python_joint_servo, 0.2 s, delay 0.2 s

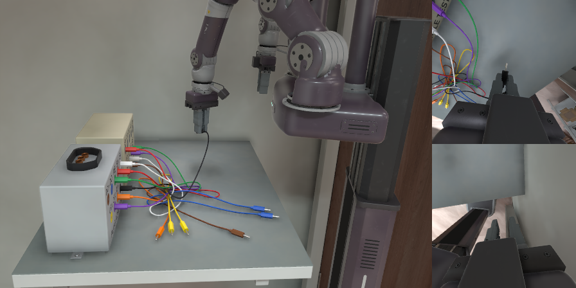R joints 44 1 20 148 12 11 -73, 198 -311 233, 4 2 -100, 30 -96 0, 25. L joints -40 45 9 101 1 22 -3, 373 -80 141, 2 -2 -100, -67 -74 0, 12. Torso joints 857. Base. Camera 131 1083 524, 15 -93 -34, -98 -17 4
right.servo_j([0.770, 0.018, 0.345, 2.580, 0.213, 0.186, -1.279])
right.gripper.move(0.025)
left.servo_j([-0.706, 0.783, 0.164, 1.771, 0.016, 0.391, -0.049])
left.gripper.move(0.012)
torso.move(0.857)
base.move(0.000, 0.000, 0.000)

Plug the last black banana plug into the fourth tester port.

right.servo_j([0.770, 0.019, 0.345, 2.580, 0.213, 0.186, -1.278])
left.servo_j([-0.638, 0.846, 0.123, 1.636, -0.043, 0.488, 0.489])
left.gripper.move(0.000)
